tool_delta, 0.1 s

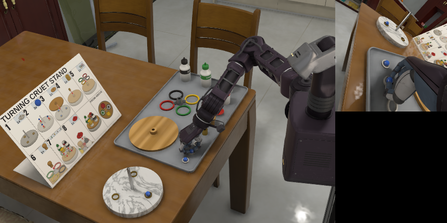R -11 1104 1066, 0 100 0, -93 0 -37, 5, tips 15 26 90, 15 50 91, 6 37 59, -8 34 52, -18 33 47. Base. Camera 1901, -6 65 76, 100 9 0

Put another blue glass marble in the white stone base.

R500500500500500500495t500504499i500497499m500501498r499500498l500500499 B500500500
